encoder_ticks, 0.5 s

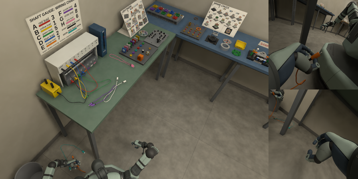R joints 154 33 -45 116 -65 -31 -63, 390 -304 301, 4 42 -91, 67 66 34, 13, tips 14 21 91, 14 58 92, 5 37 63, -8 34 55. L joints 129 104 50 122 60 -58 -69, 253 242 283, -62 -68 -38, -74 67 1, 2, tips 14 -28 90, 15 -48 91, 6 -38 53, -8 -35 47. Torso joints 7. Base. Camera -254 -68 2106, 60 -15 -79, -14 -99 8
3800,2421,1534,3364,1314,1693,1335,13,14,21,91,14,58,92,5,37,63,-8,34,55,3521,3236,2613,3434,2730,1389,1267,2,14,-28,90,15,-48,91,6,-38,53,-8,-35,47,7,0,0,2048

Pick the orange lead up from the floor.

3800,2420,1534,3364,1314,1693,1335,13,14,21,91,14,58,92,5,36,63,-8,34,55,3539,3262,2641,3440,2735,1374,1323,0,16,-41,83,18,-35,83,6,-37,53,-8,-36,46,7,0,0,2048
